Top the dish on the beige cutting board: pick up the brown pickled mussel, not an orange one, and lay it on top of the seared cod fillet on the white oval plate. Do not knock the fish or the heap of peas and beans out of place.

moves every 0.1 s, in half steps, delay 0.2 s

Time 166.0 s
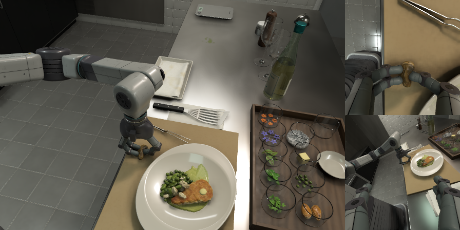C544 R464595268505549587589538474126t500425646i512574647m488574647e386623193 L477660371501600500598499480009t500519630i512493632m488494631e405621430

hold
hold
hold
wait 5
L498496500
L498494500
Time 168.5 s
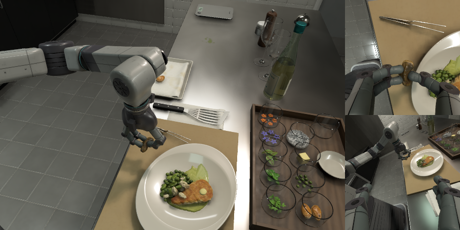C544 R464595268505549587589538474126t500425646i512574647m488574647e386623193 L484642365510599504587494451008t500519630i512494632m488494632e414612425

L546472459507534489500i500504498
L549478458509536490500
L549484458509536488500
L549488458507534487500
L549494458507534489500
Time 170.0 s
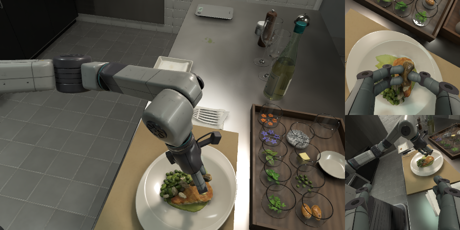C544 R464595268505549587589538474126t500425646i512574647m488574647e386623193 L518643338538593501518494402007t500518630i512494632m488494632e430610402

hold
hold
hold
L498498500500502500500
L500502502500506500500
L502508502500508500500
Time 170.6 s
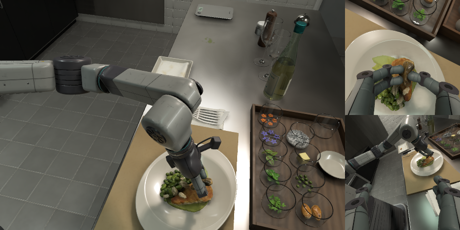C544 R464595268505549587589538474126t500425646i512574647m488574647e386623193 L519645338538592501517494402007t500518630i512494632m488494632e430610402

L503510503500510500500
L502512502500512500500
L502514502498512500500
L500512502498512500500
L500508502500510500500
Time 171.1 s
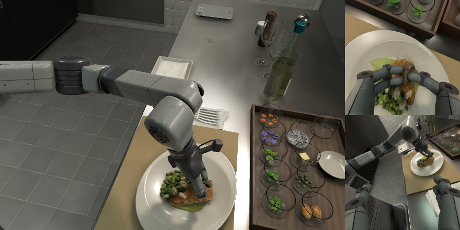C544 R464595268505549587589538474126t500425646i512574647m488574647e386623193 L520648338538592497508494401007t500518630i512494632m488494632e429612403

L498506500500508500500
L498506498500506500500
L498502500
L496500499500502500500
hold
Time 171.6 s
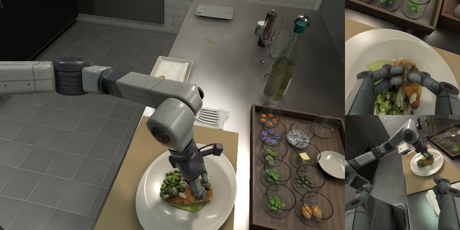C544 R464595268505549587589538474126t500425646i512574647m488574647e386623193 L520651338537593494501493400007t500518630i512494632m488494632e428613404

hold
L498496500
hold
hold
Lt500500499i500497499m500497499
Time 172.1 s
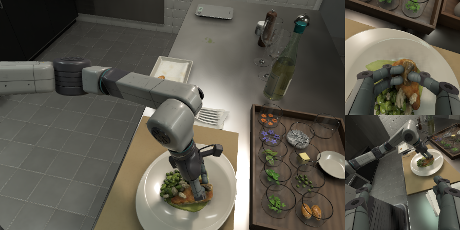C544 R464595268505549587589538474126t500425646i512574647m488574647e386623193 L520651338537593494500493400007t500518630i512494632m488494632e428613404

Lt500506499i500486499m500486499
Lt500509499i500484498m500484498
Lt500509500i500482499m500481499
hold
Lm500493500
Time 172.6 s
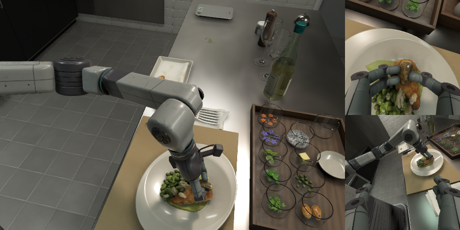C544 R464595268505549587589538474126t500425646i512574647m488574647e386623193 L520651338537593494500493400028t500526629i512480631m488480630e428613404

hold
hold
hold
hold
hold
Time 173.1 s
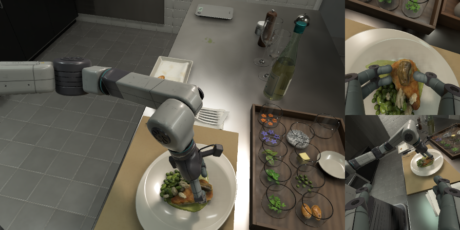C544 R464595268505549587589538474126t500425646i512574647m488574647e386623193 L520651338537593494500493400039t500529630i512473631m488473630e428613404

hold
L498490500
L498482500
L496470501
L492458500
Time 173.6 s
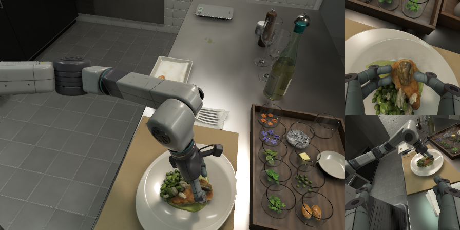C544 R464595268505549587589538474126t500425646i512574647m488574647e386623193 L520650338537593494500493400039t500529630i512473631m488473630e428613404

L487444501
L481436502
L466428505
L453426508
L442432511
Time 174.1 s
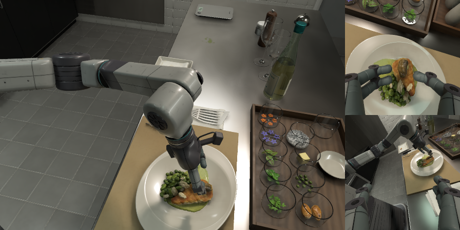C544 R464595268505549587589538474126t500425646i512574647m488574647e386623193 L517637339537593493500493400039t500529630i512473631m488473630e428608406

L436444512
L441460509
L449472507
L464482506
L477488503
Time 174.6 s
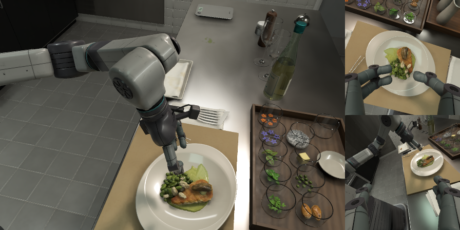C544 R464595268505549587589538474126t500425646i512574647m488574647e386623193 L501622342538592494500493400039t500529630i512473631m488473630e424604414

L487494501
hold
hold
hold
hold
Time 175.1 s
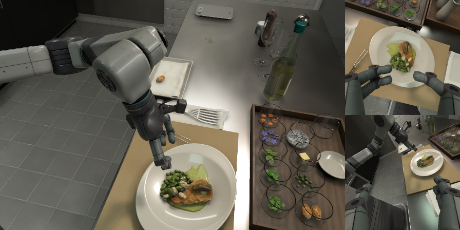C544 R464595268505549587589538474126t500425646i512574647m488574647e386623193 L498621342537593494500493400039t500529630i512473631m488473630e424604415

hold
hold
hold
hold
hold
